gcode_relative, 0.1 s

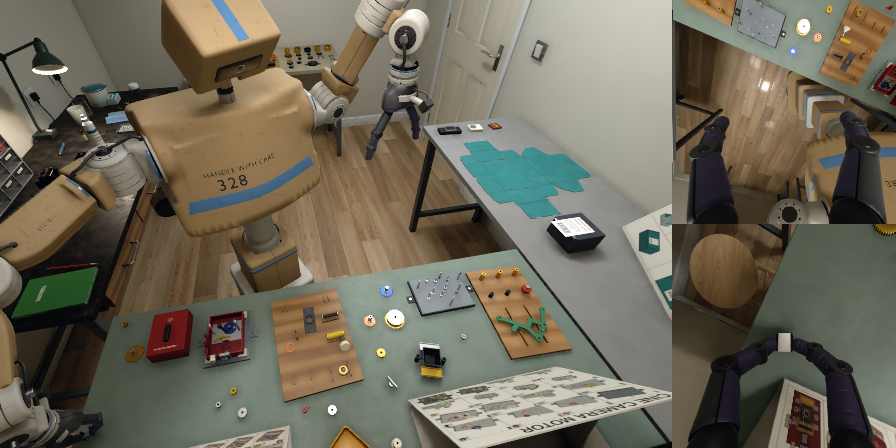R 296 -590 47, -17 0 -99, -1 100 0, 14, tips 0 -15 145, 0 16 146. L 298 281 478, 0 0 -100, 0 -100 0, 126, tips 0 75 146, 0 -74 147. Base. Camera 767 -220 888, -58 40 -71, 58 81 -1

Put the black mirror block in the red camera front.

T1 G91 G1 X-0.3 Y-0.1 Z1.7 A0.0 B0.0 C0.0 S0.1
